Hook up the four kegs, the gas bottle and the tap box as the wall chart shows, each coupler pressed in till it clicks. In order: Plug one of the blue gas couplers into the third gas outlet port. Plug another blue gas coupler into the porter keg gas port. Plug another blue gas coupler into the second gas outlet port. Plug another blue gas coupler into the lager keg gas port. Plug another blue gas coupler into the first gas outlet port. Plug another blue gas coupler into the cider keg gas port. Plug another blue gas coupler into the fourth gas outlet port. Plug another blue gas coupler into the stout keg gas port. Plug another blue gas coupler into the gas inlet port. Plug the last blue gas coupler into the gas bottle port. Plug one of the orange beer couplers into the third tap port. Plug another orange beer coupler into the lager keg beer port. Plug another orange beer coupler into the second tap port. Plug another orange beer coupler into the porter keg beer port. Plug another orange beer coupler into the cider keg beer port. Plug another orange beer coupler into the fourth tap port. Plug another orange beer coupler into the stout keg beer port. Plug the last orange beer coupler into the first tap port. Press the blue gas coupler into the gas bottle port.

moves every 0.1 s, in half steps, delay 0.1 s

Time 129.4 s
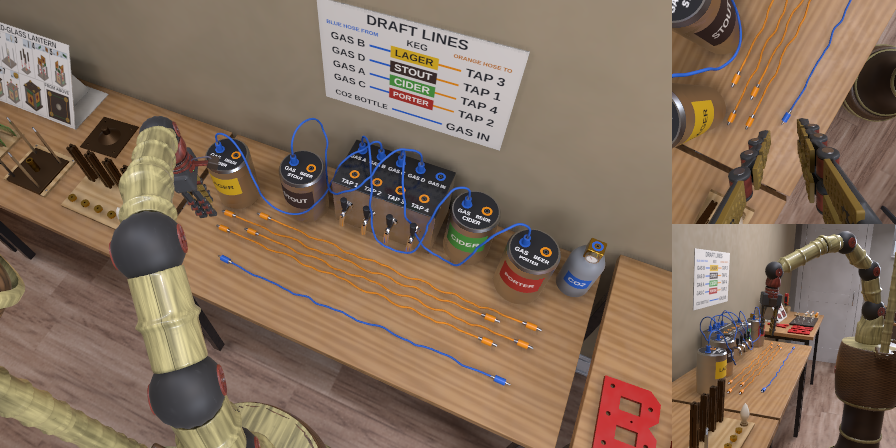C558 R399789445507600501503501400032e418677351

R466602495505550534500
R474622497506546520500
R482634496504536509500
R488634498501526504500
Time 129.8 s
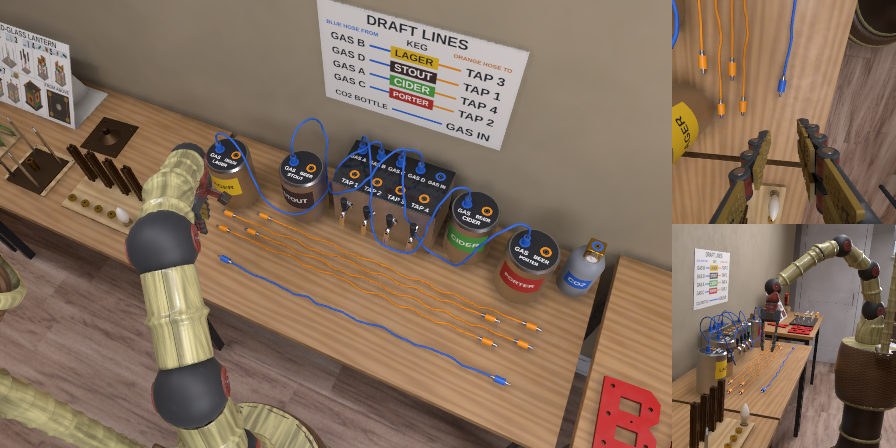C558 R392810445484599506468500405032e421683355

R495626497502514502500
R501616496
R503592496
R503568496
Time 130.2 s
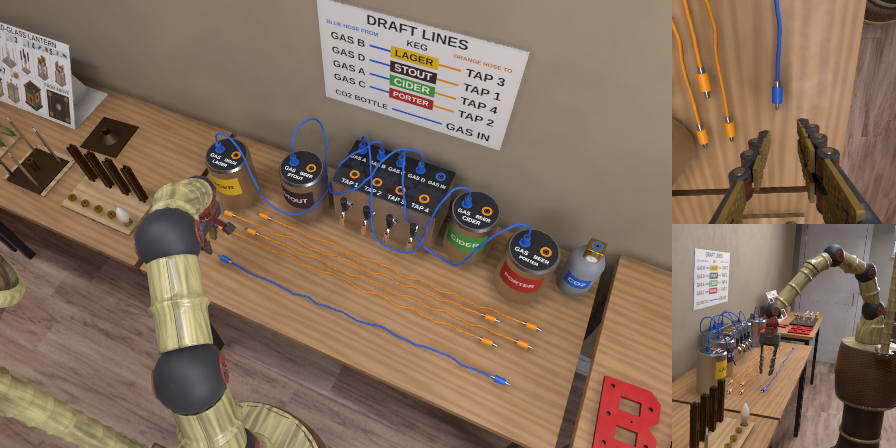C558 R390837445483598508457500410032e418696364

R500534498
hold
hold
hold
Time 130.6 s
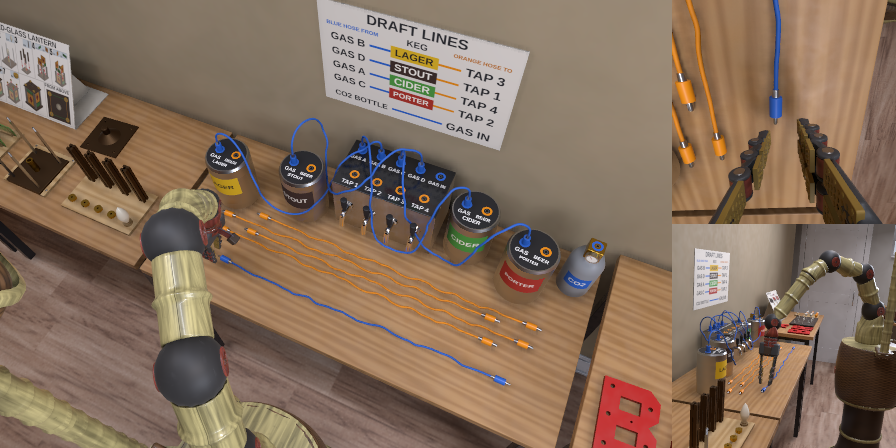C558 R390846444483598508457500410032e417701368

R519512498500506500500
R535528497500510500500
R540538492500510502500
R535536489500508500500
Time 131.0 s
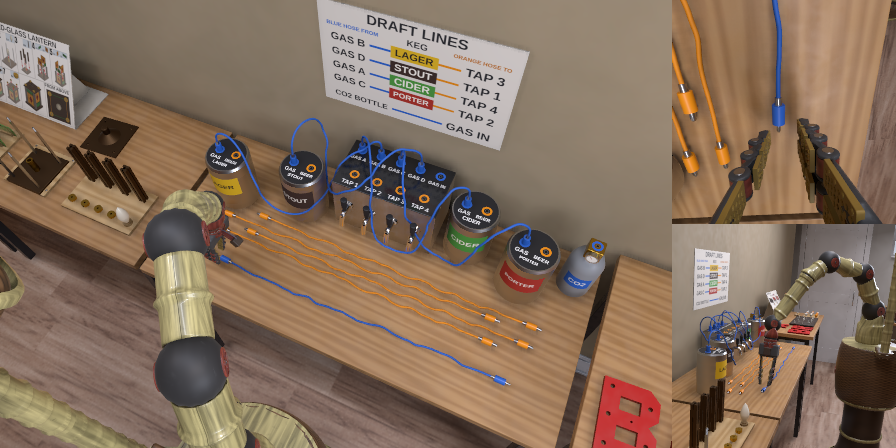C558 R393849444484598509454500411032e419703369

R525530487500506500500
R515522489
R509512494
R505508497
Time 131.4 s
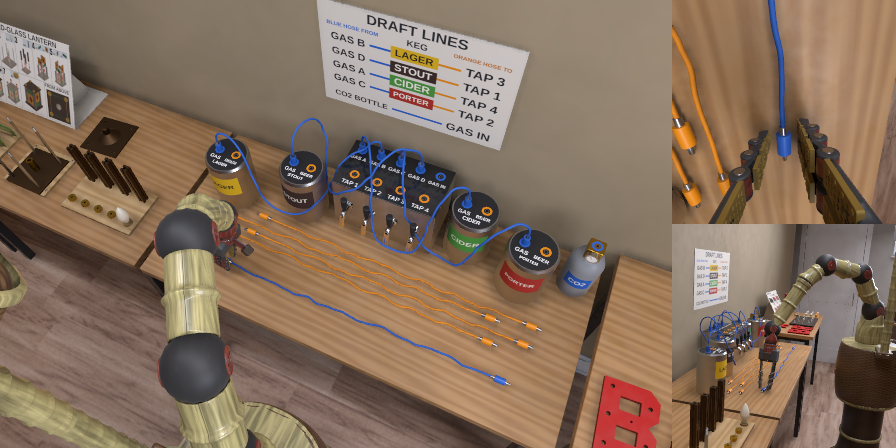C558 R399856443483598509450500413032e421706371

hold
hold
hold
R501500496502500500468
hold
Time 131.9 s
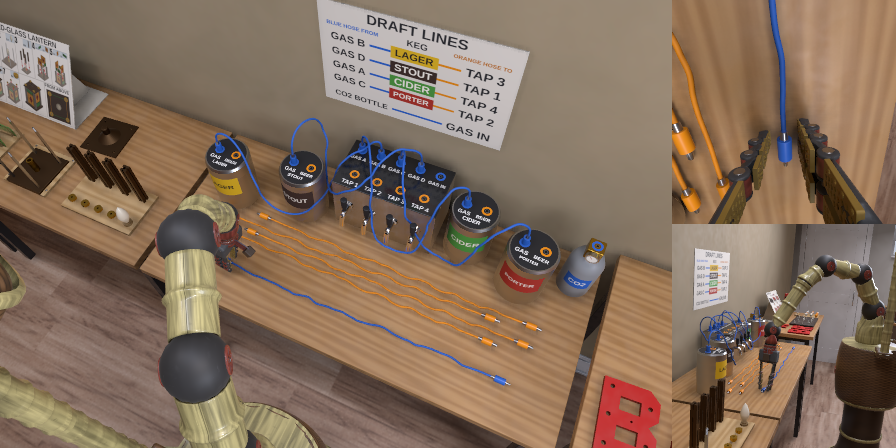C558 R399857442484598509450500413032e421707371

hold
hold
hold
hold
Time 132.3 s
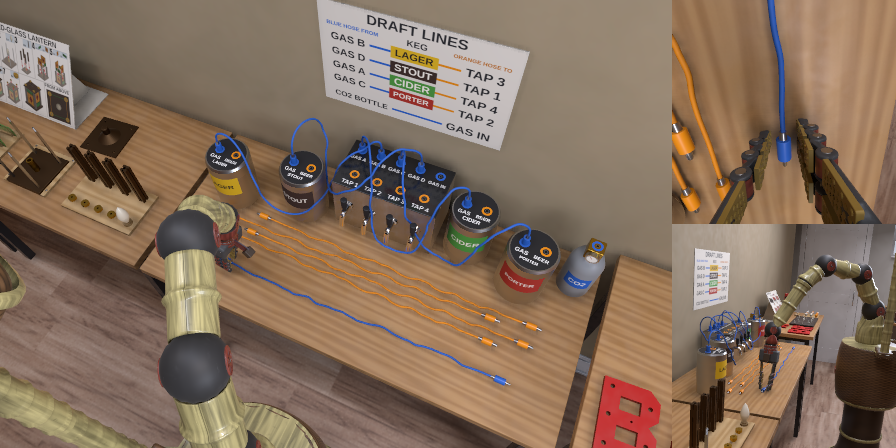C558 R399857442483598509450500413027e421707371

R502498498
hold
hold
hold
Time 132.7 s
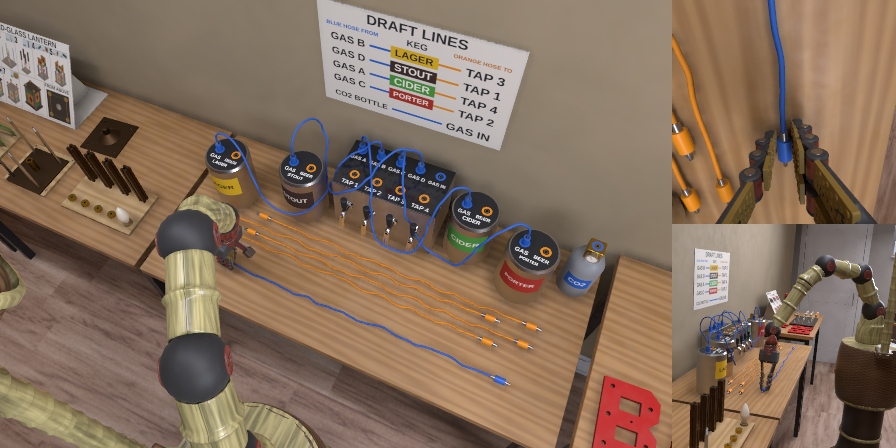C558 R399858442483598510450500413017e421707371

R505468497
R513436498
R526402501
R545388499498500498500
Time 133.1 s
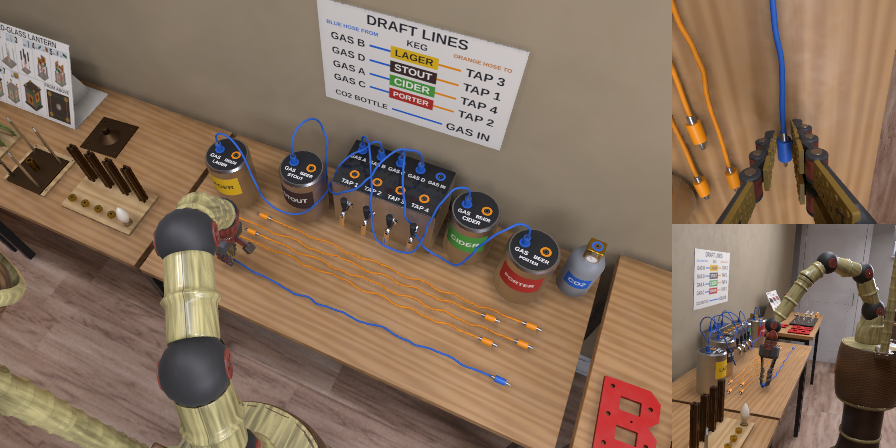C558 R401850443483598510450501413017e422703369

R562382505495500493500
R576386505492498488500
R586394507489496483500
R594400509488492481500
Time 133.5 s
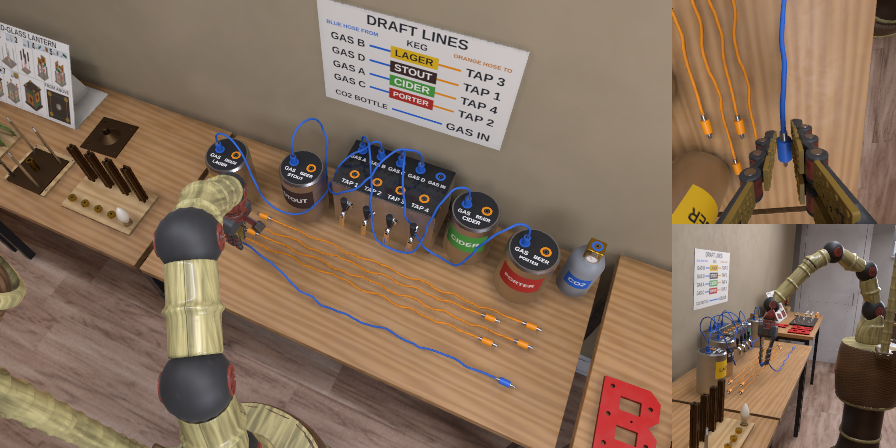C558 R414826443488599507451501413017e428689360

R600404510486490477500
R606408509487488475500
R610412510488486471500
R612416513488482469500
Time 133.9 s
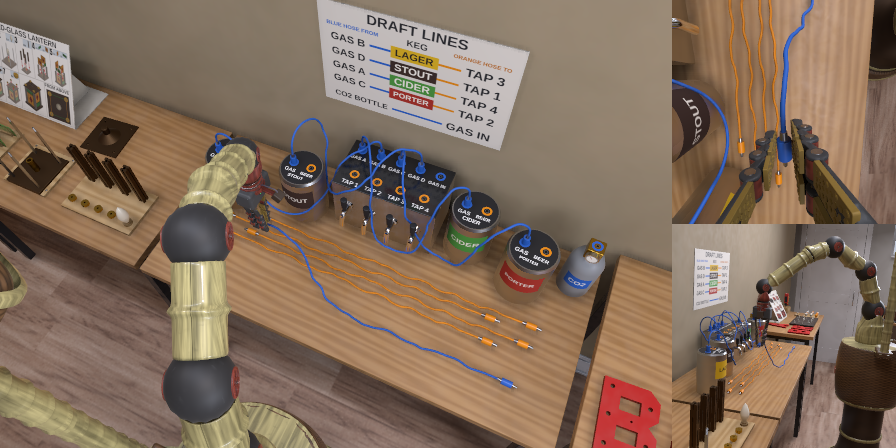C558 R435807446503600499458500409017e434683357

R614420513486480467500
R618422514487480465500
R619424516488478461500
R621426519490476459500
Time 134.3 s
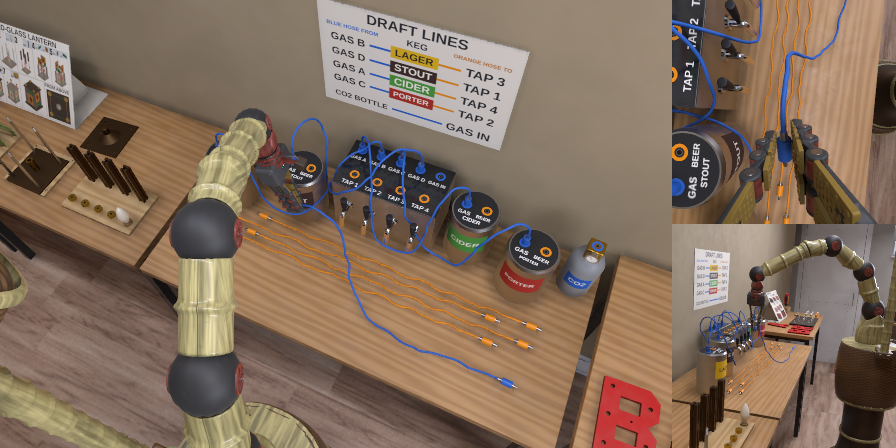C558 R459791449526596492471500404017e437682358

R623432519490474457500
R625434519493472454500
R626438524496470450500
R625438526498466449500
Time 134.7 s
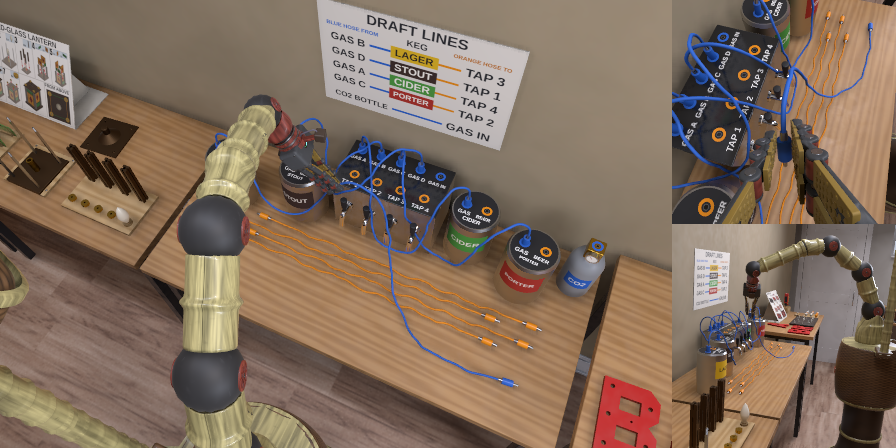C558 R485778454555583494490499401017e440682360

R625444528501464447500
R623450527505462446500
R621460529509460447500
R614466531511460447500
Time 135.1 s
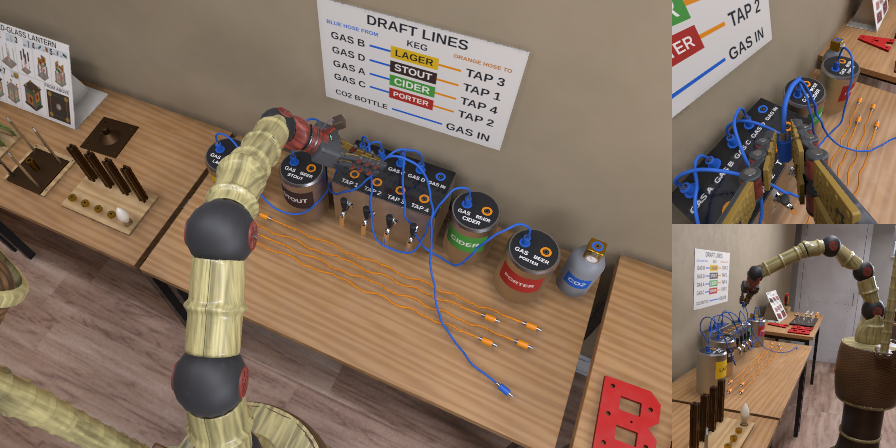C558 R511768460580558512515499401017e443682358

R606478532514460450500
R598490532517458455500
R593516533515456464500
R589544534513456474500
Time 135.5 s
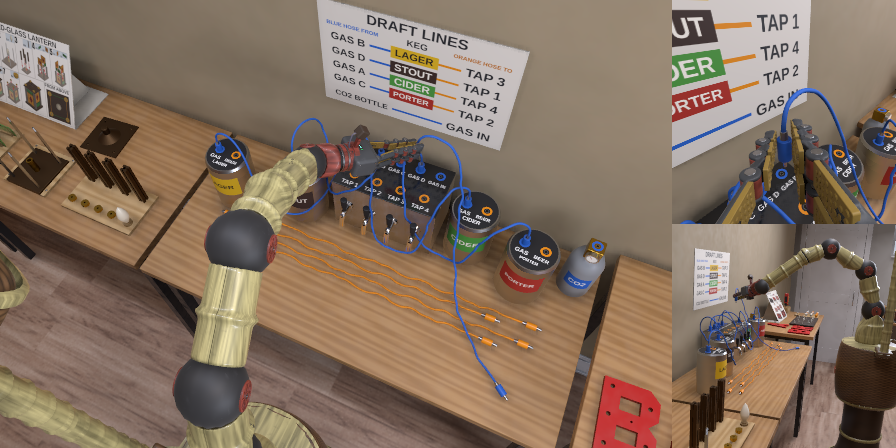C558 R535765469586525544546499411017e453687355

R570582529509466486500
R545612519503482495500
R521618508
R508606502
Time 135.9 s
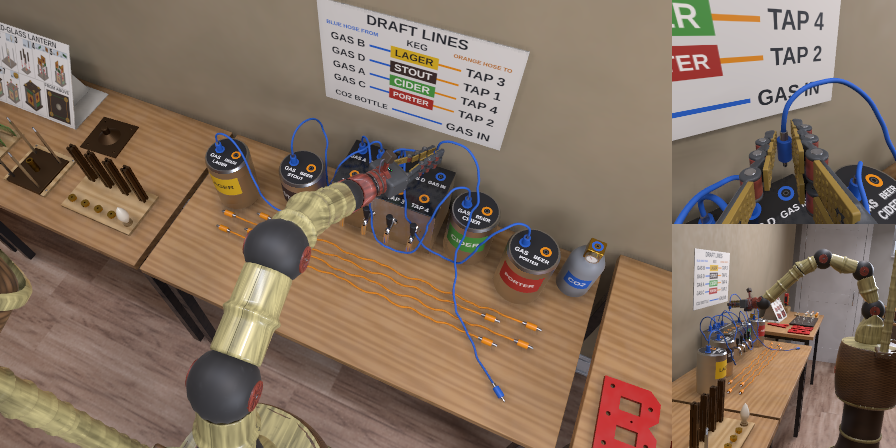C558 R546786474580518557558498419017e463702361

R507578504
R516550509
R525524515500498500500
R531508517
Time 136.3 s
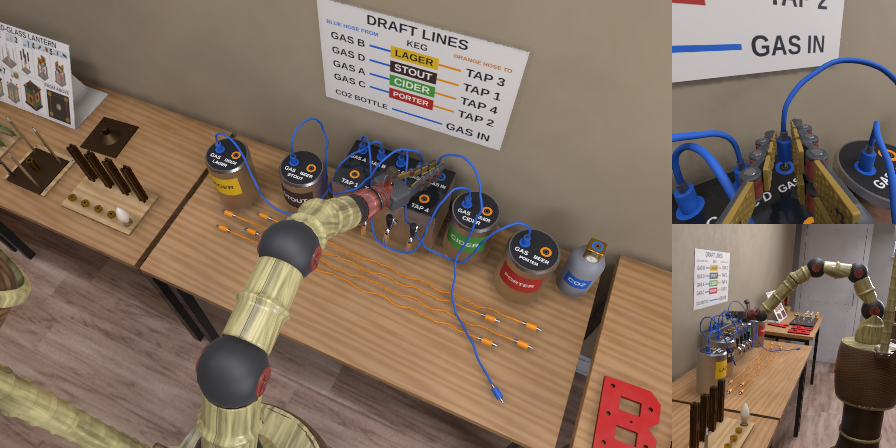C558 R548798476580518557559498419017e465710366

R524500511
hold
hold
hold
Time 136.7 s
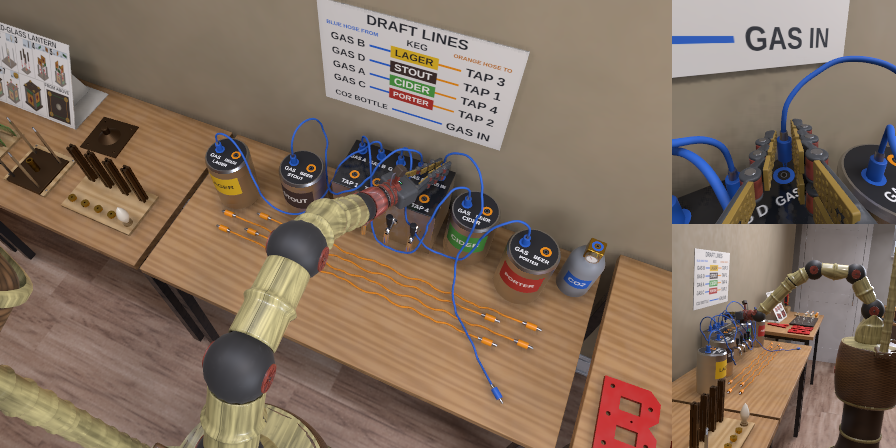C558 R552799478579518558559498419017e468714367

hold
hold
hold
R500496498
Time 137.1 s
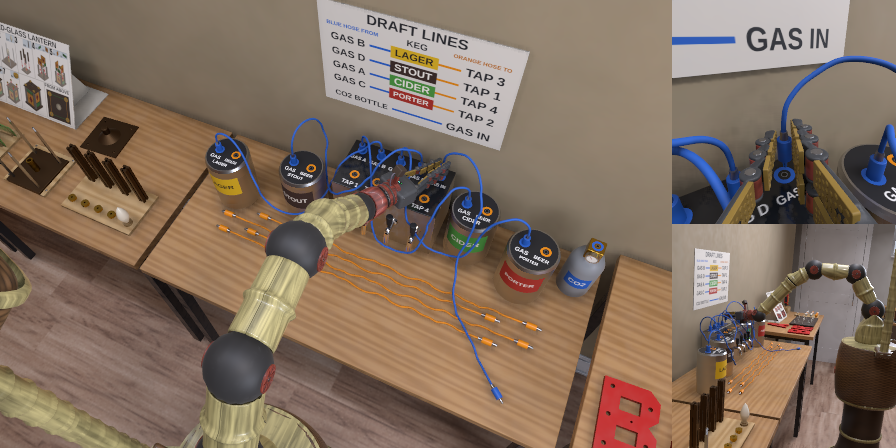C558 R552799478579518558559498419017e468714368

R500500498502500500500
R498506498502500502500
R496512497
R498512498
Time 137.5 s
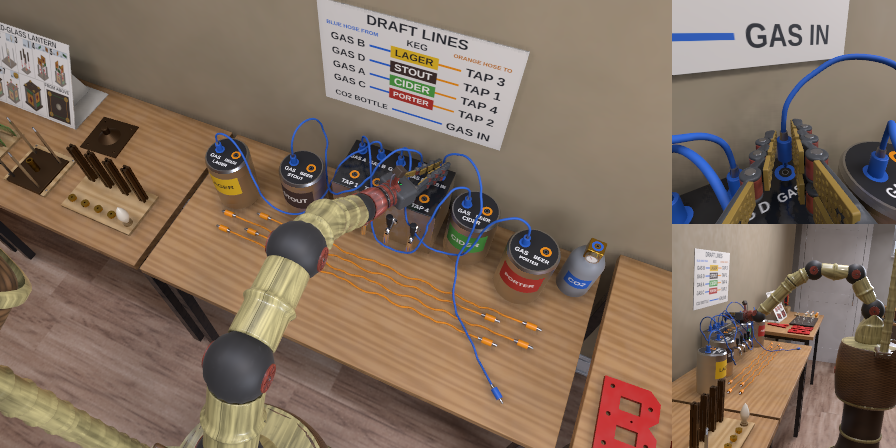C558 R552801478579518558559499419017e468714368

R498514498500502500500
R501516496
R499516496500500502500
R497524495
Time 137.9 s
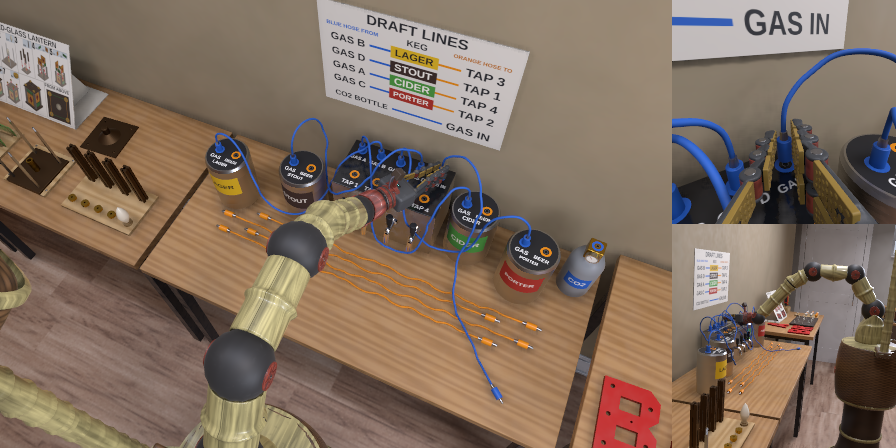C558 R552804478580518558559499419017e468716369

R497532493497500504500
R495536493495500505500
R495538493
R495530493
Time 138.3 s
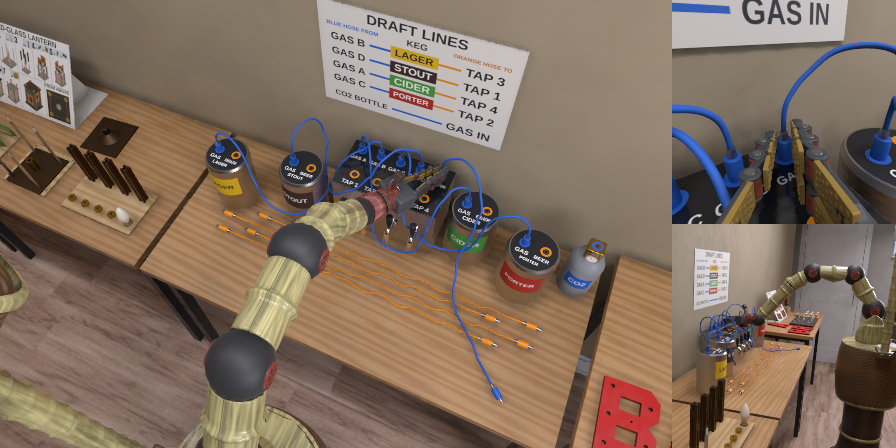C558 R552806478580519557559500419017e469718370

R497522493497498504500
R498506498500498502500
R500498498500500500500
hold
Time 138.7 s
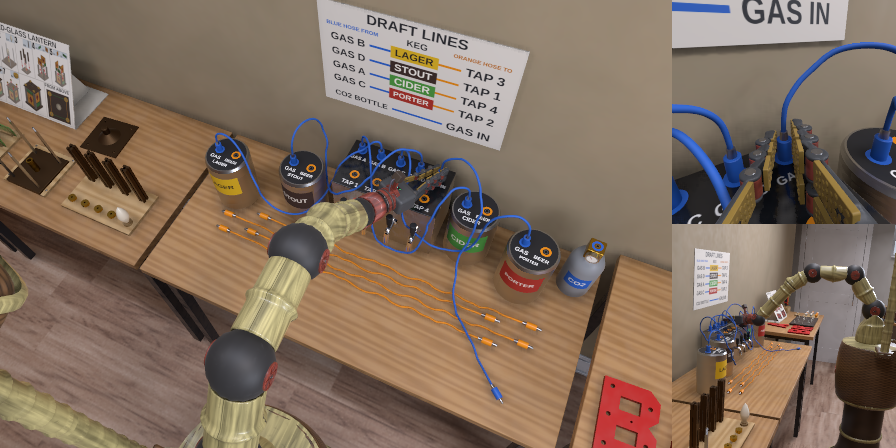C558 R552806478580519558559499419017e469718370

hold
hold
R500498498502500500511
hold
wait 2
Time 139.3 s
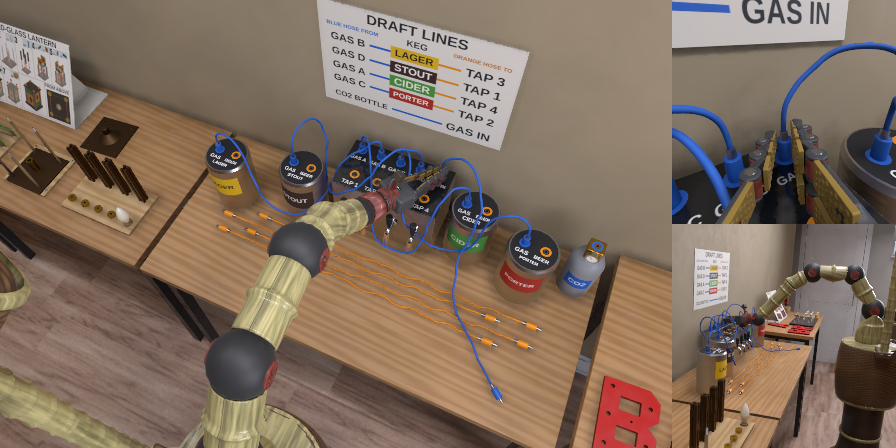C558 R552806478580519557559500419017e468718370

hold
hold
hold
hold
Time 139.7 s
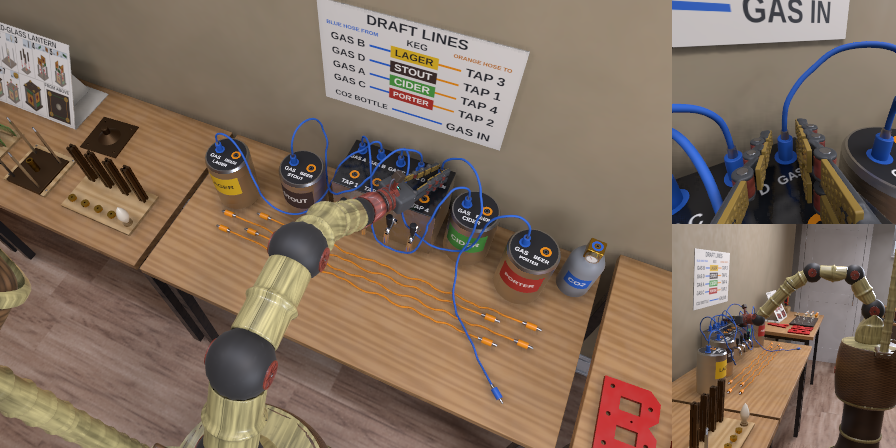C558 R551806478579519558559500419028e468718370

R477490481500500498504
R449480459500502500500
R427462436497508504500
R420448424494518511500
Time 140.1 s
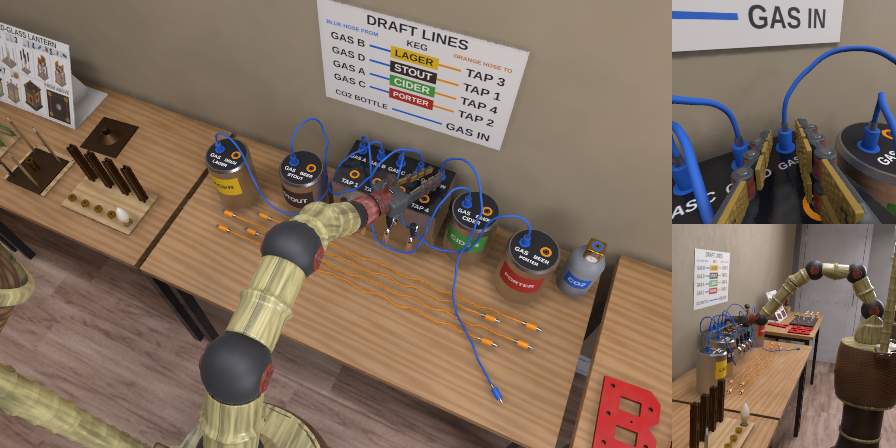C558 R545804473580520557558500419030e466714367

R430446422492536519500
R446452426489552524500
R459460428488562528500
R472464427492568531500
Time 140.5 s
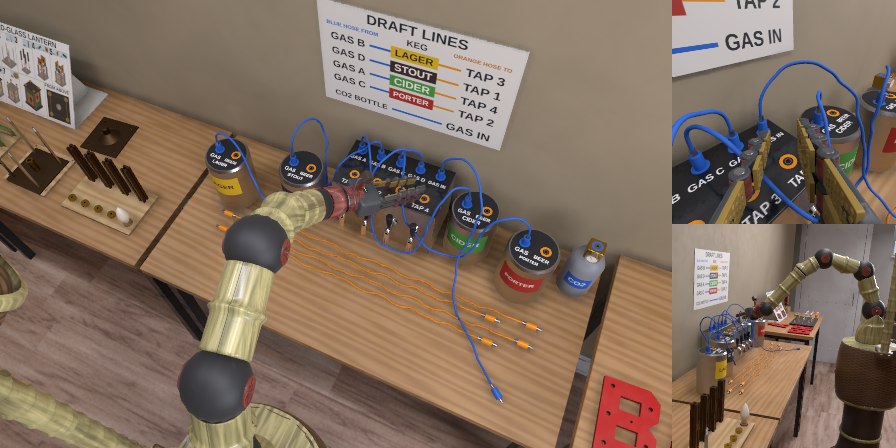C558 R530793455589536527529501404032e452695362

R479466424495574534500
R486466420499580535500
R492470417503582537500
R501476414509584537500
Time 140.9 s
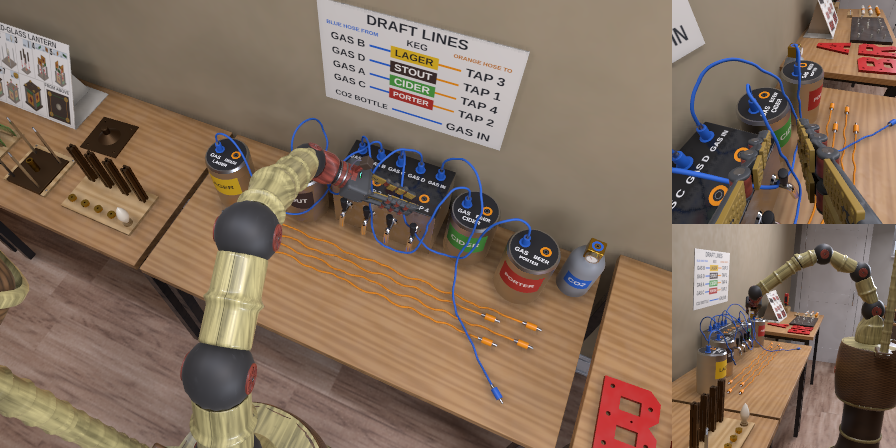C558 R527787441582555485482501402032e451692364

R510478412514586533500
R518482412519586528500
R524484413521586525500
R531486410524586521500
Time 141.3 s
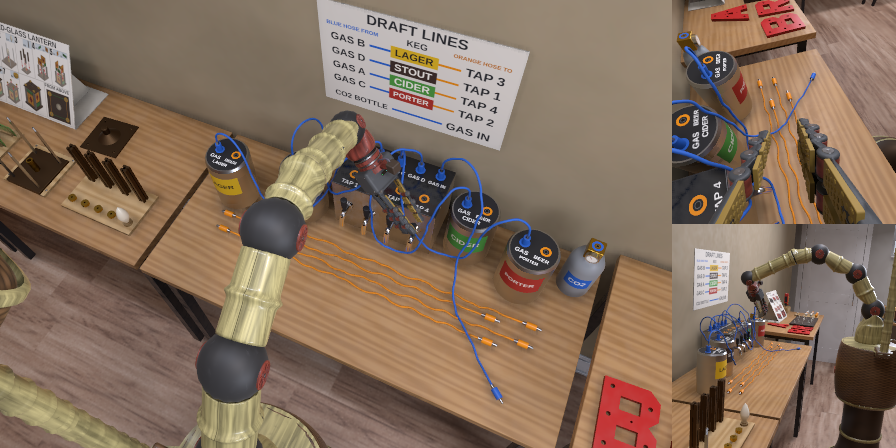C558 R529784424548574452429501430032e461692365

R534490411527586518500
R539492410530586512500
R542494413531586508500
R546498414530586502500
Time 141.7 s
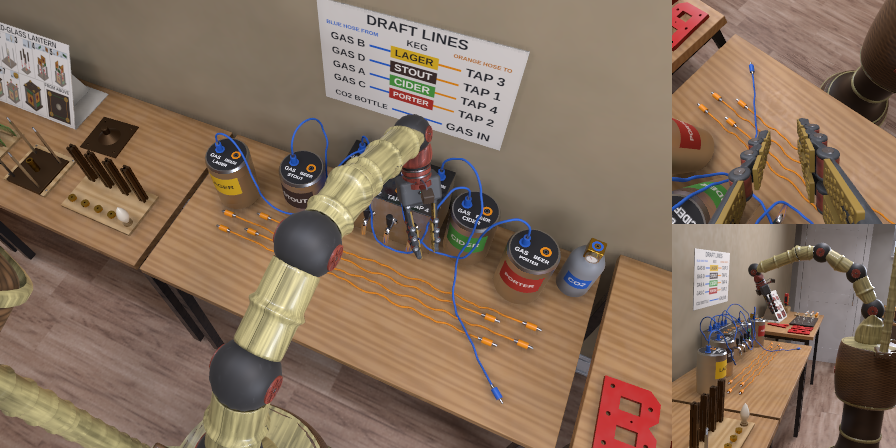C558 R536783406509587452401501484032e476689356

R550502414529584498500
R550504414528584493500
R552506417527584489500
R554510417523584486500
